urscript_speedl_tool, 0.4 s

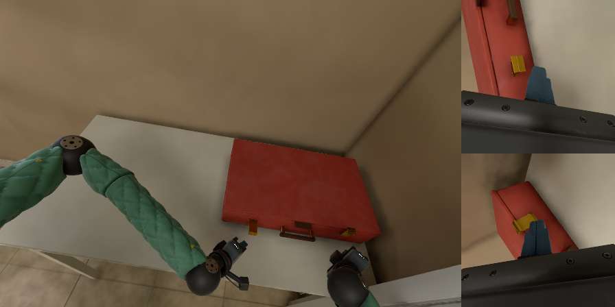R 462 679 181, 56 64 53, -47 77 -44, 0. L 132 729 214, 61 59 53, -44 81 -39, 0. Base. Camera 799, 9 76 64, 99 -12 0

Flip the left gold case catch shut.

speedl(in_tool([-0.036, -0.005, -0.072, -0.06, 0.00, 0.00]), a=5) # right
rq_move(244) # right
speedl(in_tool([-0.001, -0.004, 0.095, 0.00, 0.00, 0.00]), a=5) # left
rq_move(252) # left
set_base([0.000, 0.000, 0.000])
